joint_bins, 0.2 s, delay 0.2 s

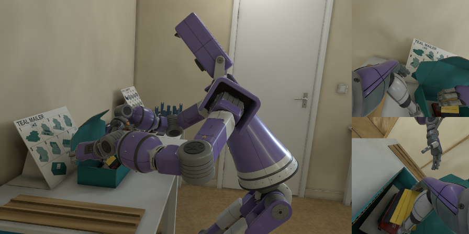R joints 78 20 -43 87 65 -76 -51, 568 -9 869, 25 0 -97, 1 100 0, 96, tips 14 -10 124, 21 106 124, 4 99 125, -12 96 122. L joints 56 68 -35 109 81 -29 55, 553 213 946, 16 -80 -58, -98 -20 0, 96, tips 15 12 123, 21 -106 124, 4 -106 125, -12 -107 122. Torso joints 396. Base. Camera 128 1242 1314, 11 -98 -19, -99 -12 6

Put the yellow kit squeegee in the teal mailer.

127 127 128 123 128 131 124 220 129 128 128 128 128 128 128 128 128 128 128 128 128 128 128 128 128 128 128 255 128 128 128 128 128 128 128 128 128 128 128 128 128 128 128 128
